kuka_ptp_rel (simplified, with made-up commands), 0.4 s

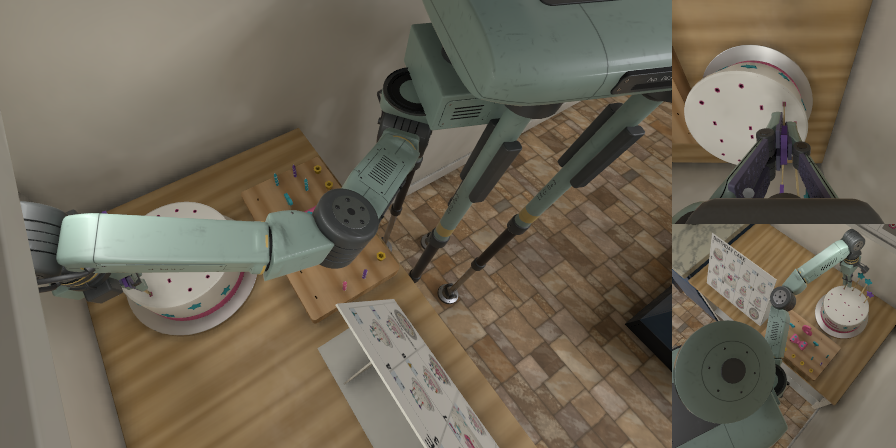R joints -60 106 73 56 74 107 64, 778 272 1038, 8 -19 -98, 92 39 0, 3. Torso joints 609. Base. Camera 474 509 1591, -9 -46 -88, -99 16 1

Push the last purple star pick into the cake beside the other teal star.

PTP_REL {A1 -0.11, A2 -0.01, A3 0.11, A4 0.28, A5 0.11, A6 -0.01, A7 -0.11}
GRIP(17.4)
